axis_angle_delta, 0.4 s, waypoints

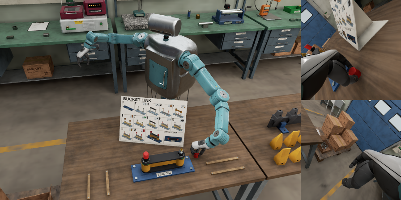R 521 -423 272, 0 0 -100, 99 -14 0, 26, tips 15 19 124, 15 75 125, 6 44 74. L 357 592 28, 0 0 -100, -61 79 0, 10, tips 15 -29 124, 16 -64 125, 6 -44 67. Base. Camera 1148 1029 1118, -53 -58 -62, -75 67 2

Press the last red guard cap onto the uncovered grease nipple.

right rotation: -0.25 -0.38 -0.89 0.5; gripper: 2.6; thumb: 0.0 0.0 0.0; index: 0.0 0.0 0.0; middle: 0.0 0.0 -0.1
left position: 1.3 0.0 5.2; rotation: -0.14 0.25 -0.96 0.5; gripper: 0.0; thumb: 0.3 -2.0 -0.7; index: 0.2 1.9 -0.7; middle: 0.0 0.0 -0.4
base: 0.0 0.0 0.0
